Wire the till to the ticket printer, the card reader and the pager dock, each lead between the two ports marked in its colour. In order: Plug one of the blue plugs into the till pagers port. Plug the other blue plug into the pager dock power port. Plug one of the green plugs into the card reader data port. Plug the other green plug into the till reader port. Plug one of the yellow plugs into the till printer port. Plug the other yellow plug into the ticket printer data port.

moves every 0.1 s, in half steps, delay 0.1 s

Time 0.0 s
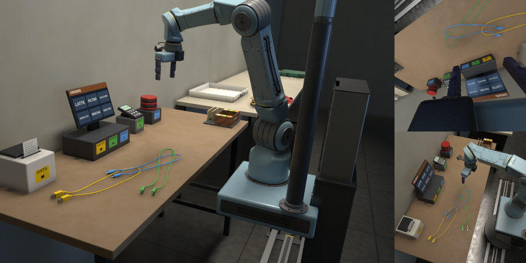C517 R477549593497600503441501419072e539490536

hold
R500504500
R500514500e500514500
R500526500e500528500
R500536500e500538500
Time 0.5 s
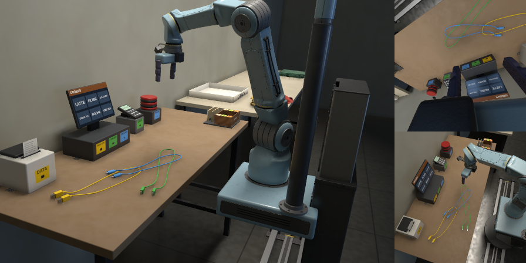C517 R477551593497600503441501419072e539491536

R500544500e498540500
R500552500e498542498
R500548500e498542498
R500540500e500540500
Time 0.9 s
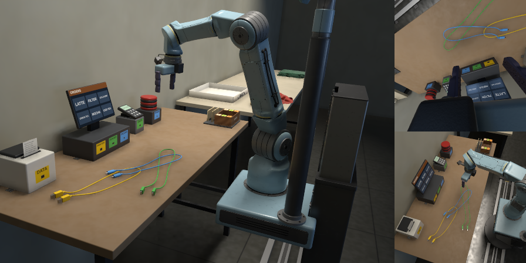C517 R477563593497600503441501419072e538502536

R500538500e500540500
R500538500e500540500
R500540500e500540500
R500538500e502540502
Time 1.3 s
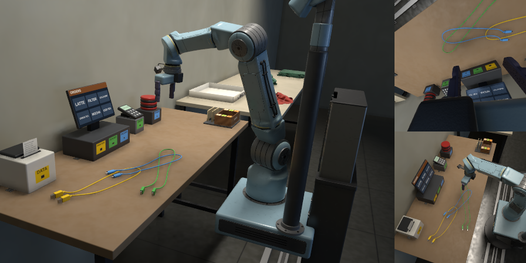C517 R477572593497600503441501419072e538511536

R500540500e502540502
R500542500e500542500
R500540500e500542500
R500540500e500542500
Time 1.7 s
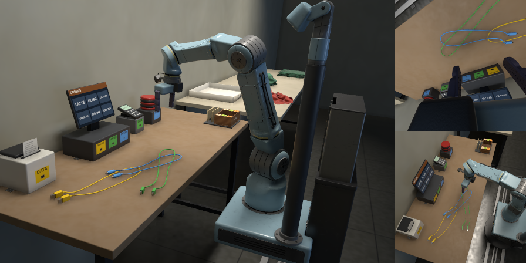C517 R477581593497600503441501419072e538521536

R500540500e500542500
R500534500e502542502
R500522500e504534502
R500510500
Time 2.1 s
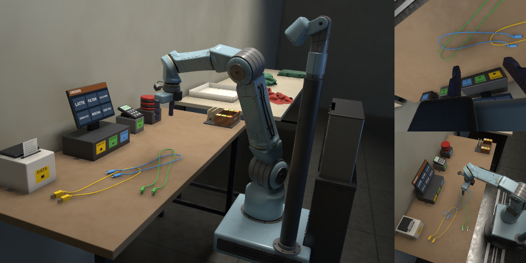C517 R477588593497600503441501419072e539529536

hold
hold
hold
hold
R498502498500494500460
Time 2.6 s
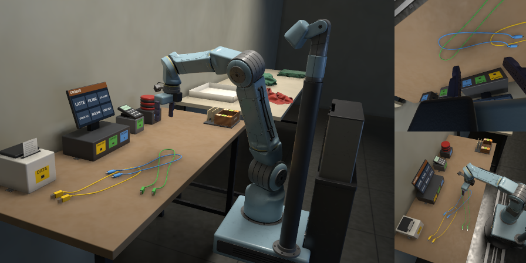C517 R477588593497600503441501419072e539529536

R496504496500486498460
R493508493500472496460
R489512489500460496461
R487514487499452494500
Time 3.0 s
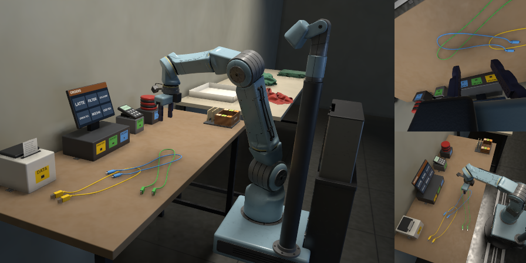C517 R476589591499600503454502411038e538529538

R484516486499444494500
R484516484497442494500
R484516484497440494500
R484516486499440494500
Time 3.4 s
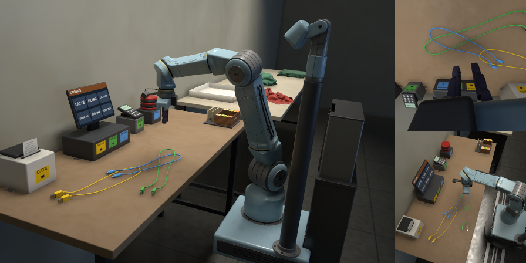C517 R473593588502600502495502400020e537530540

R484516486499440494500
R484516486501442494500
R482518486503442494500
R482516486503440494500
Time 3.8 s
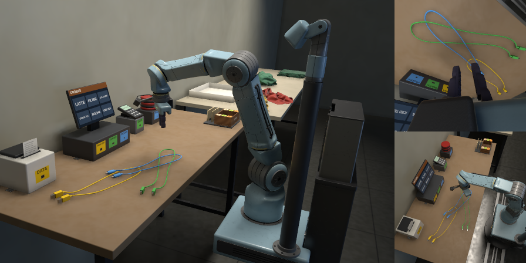C517 R469596585506600504540502408020e534531541

R483516488503440494500
R484516486504442496500
R482516486506442497500
R483516488506442497500
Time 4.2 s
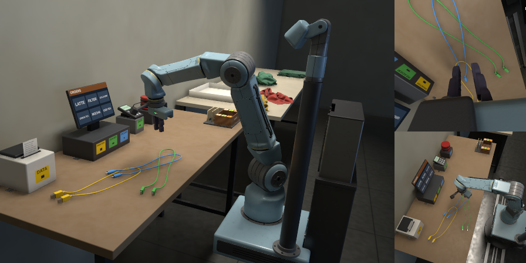C517 R465600582506599510577502436020e533531541

R482516486506440495500
R482516486506442495500
R482516486506442497500
R480516486506440499500
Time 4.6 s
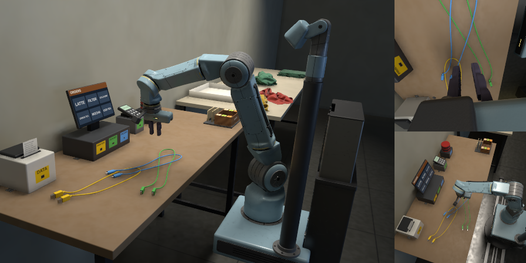C517 R461603579503598517597501476020e532531541

R480516486506440501500
R480516486506442501500
R480516486506442501500
R480516484506442503500
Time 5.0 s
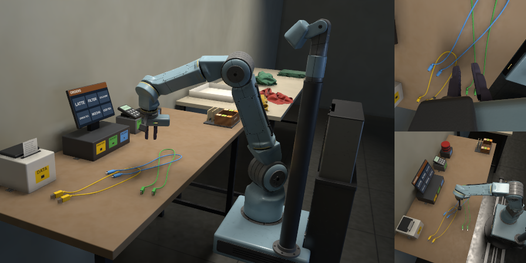C517 R457607576494598521598501522020e533531542

R480516484506440503500
R482514484504440504500
R480514484504442504500
R480516484504442504500
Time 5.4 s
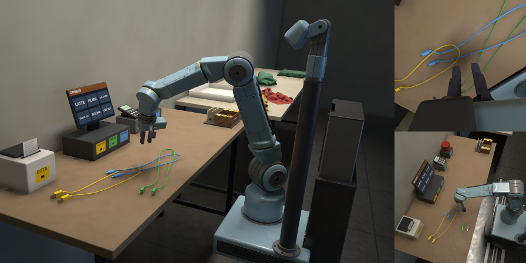C517 R453610572482596520578502563020e535530544

R480518482504440504500
R480516484503442506500
R480514482501442508500
R480514482501440508500
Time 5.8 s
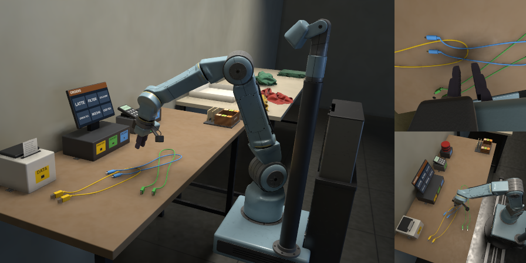C517 R448614569471595512542501591020e534530548

R482514482501440508500
R482516482501440508500
R482516480501440508500
R482516480501440506500
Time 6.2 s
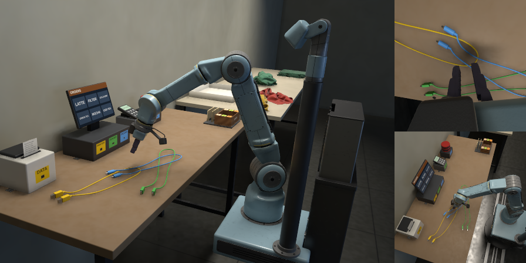C517 R444617565463593498497501600020e532531554

R480516478501440506500e476512525
R479516476499442508500
R477516474497442506500
R480514478497448506500
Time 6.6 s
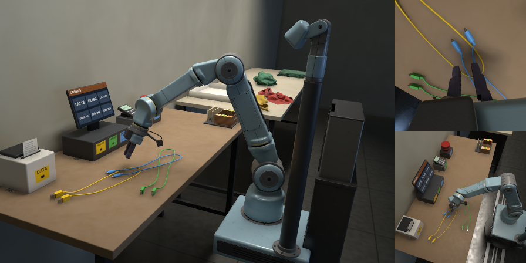C517 R439621559464591481454500589020e526534560

R482514478496456504500
R488508485498468504500
R491504493498480502500
R497502494
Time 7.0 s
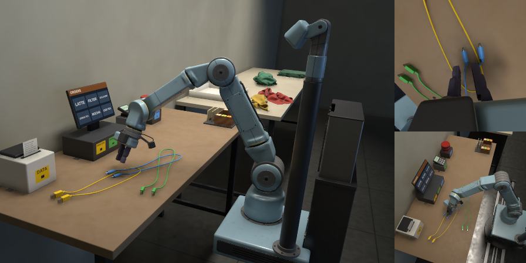C517 R436624555469590469430500571020e521537565

R498502498500498500500
hold
hold
R498514498
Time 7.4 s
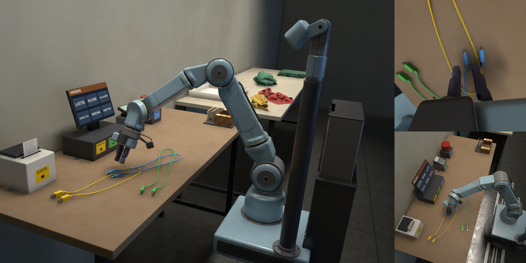C517 R435624555469590468428500570020e521537565

R495530494500502500500
R493544495500504500500
R496548496
R496544498
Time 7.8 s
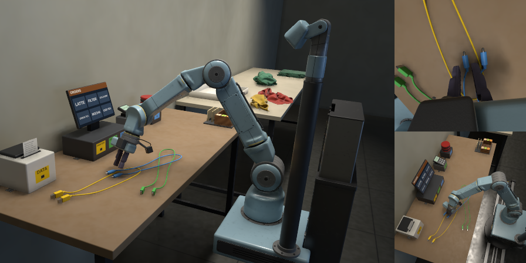C517 R434631554469590469429500571020e517540566

R498534500
R498522502
R498514502
hold
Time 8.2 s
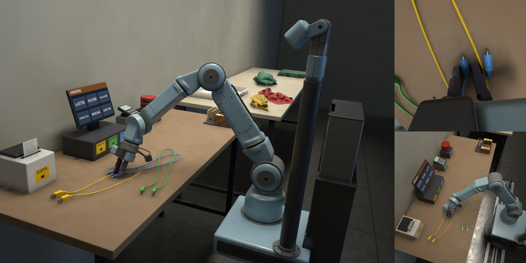C517 R434637554469590469429500571019e514542568

hold
R500504500500500500490
R500504500500500500490
R500504500500500500490
hold
R500504500500500498482
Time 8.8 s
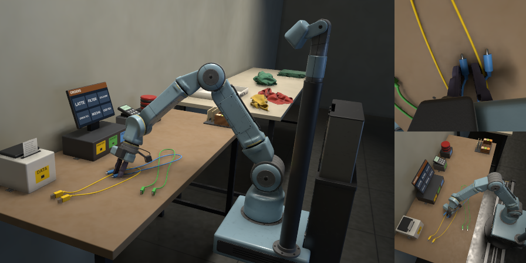C517 R434637554468590469429500571013e514542568

hold
hold
hold
hold
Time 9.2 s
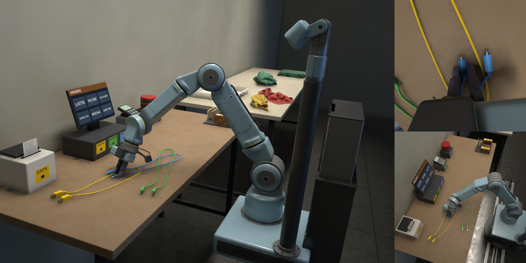C517 R433637554469590469429500571011e514542568

hold
R500498500
R500488504502502500500
R502472516502508500500
R506460534500516500500
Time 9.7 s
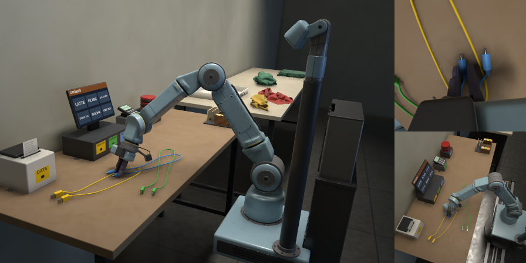C517 R434634556468590470431499573011e516541567

R508454557500528500500
R510450579500538500500
R512458597500544500500
R513472607500546500500
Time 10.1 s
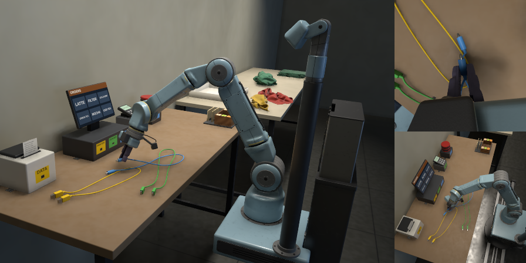C517 R436625569462590478449500586011e522537567

R514484613500548500500
R514494617500550500500
R514504617500550500500
R516512615500548500500
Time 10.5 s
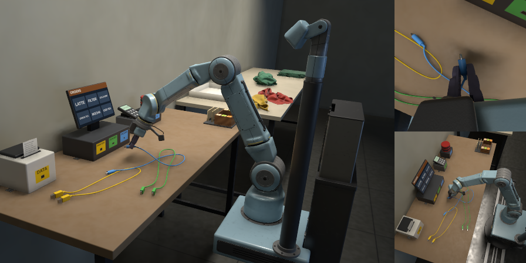C517 R440623598456590495489500599011e525536570

R516518613502548500500e479514512
R512522609502546500500e471518511
R502524596500540500500
R493526581500534500500
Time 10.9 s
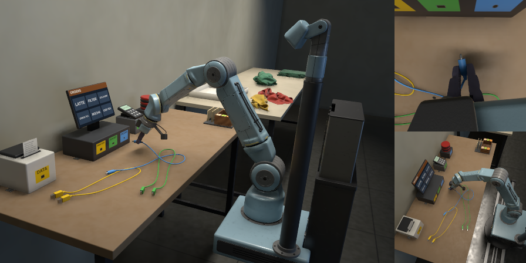C517 R442627622457590510523500597011e520540574

R484524560502526500500
R480518542502518500500
R485512526500512500500
R490508515500506500500
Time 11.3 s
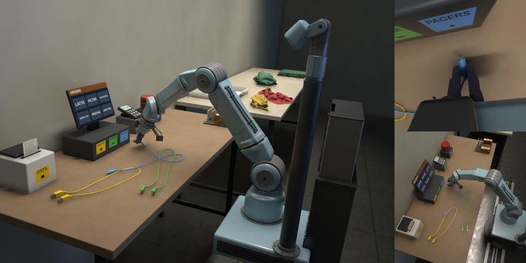C517 R439631632459590517538500592011e513545577

R495504507500502500500
hold
hold
hold
R494498499
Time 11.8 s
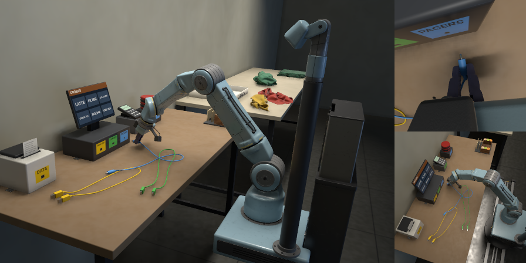C517 R438632633459590517539500592011e512546577

R488494499
R480490498500502500500
R472488499
R472490499
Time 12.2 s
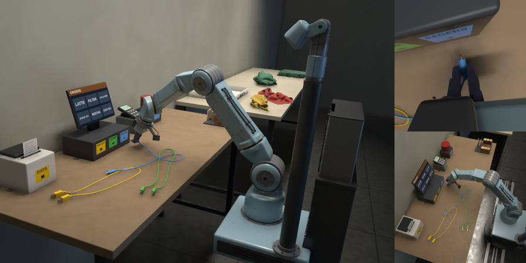C517 R435630633459590517540500592011e510547576

R476494501500500502500
R480496504
R483500506
R485500508
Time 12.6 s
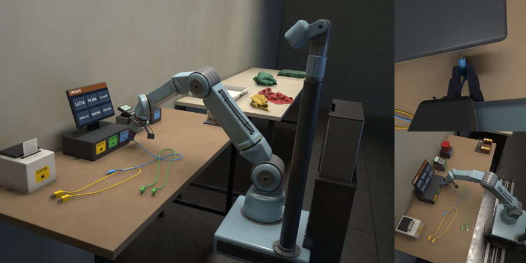C517 R429629633459589518540500592011e507550577

R485498506
R483500508
R486502505
R486502505
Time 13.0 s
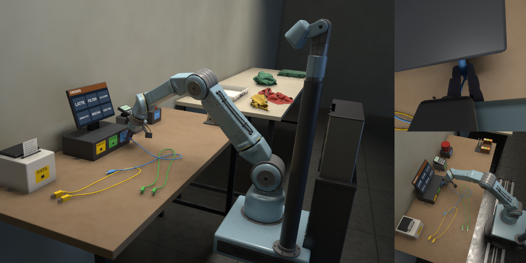C517 R427629634459590517540500592011e505552577

hold
hold
R488502503
R485500506
R479500508
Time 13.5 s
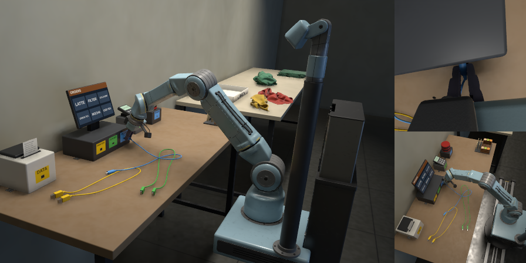C517 R427629634459590517540500592011e505552577

R475500511
hold
hold
R479500508
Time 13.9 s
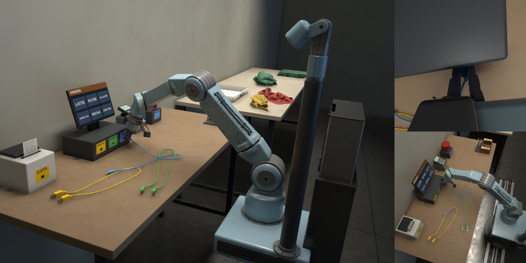C517 R426629635461591517540501592011e504553578

hold
R481500508
R490500503
R500498500505500506516
R502498498
hold
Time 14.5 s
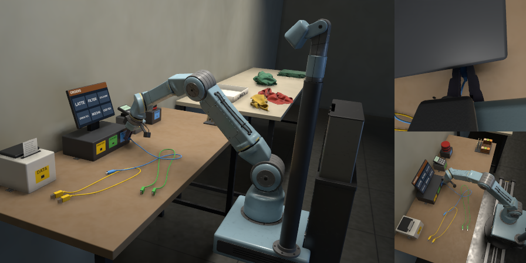C517 R426629634460590518540500592013e505552577

hold
hold
hold
R504496500
R508488495500498500500
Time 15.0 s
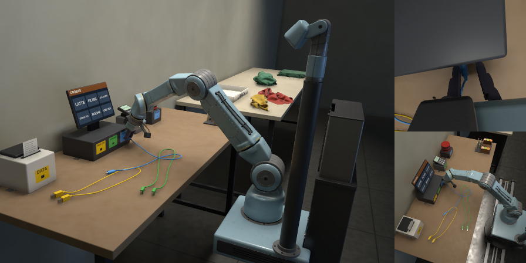C517 R426628634459589518540500592028e505552577

R512480481500494500500
R514476464500486500492
R516474440500474500500
R517478418498464500500
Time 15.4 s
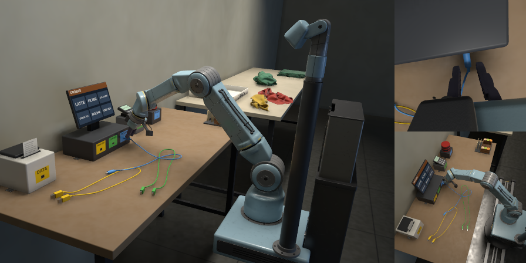C517 R429624629457589515533500594022e511546574

R511484398500452498500
R506492389500446498500
R498502386500444500500
R494506384500442500500
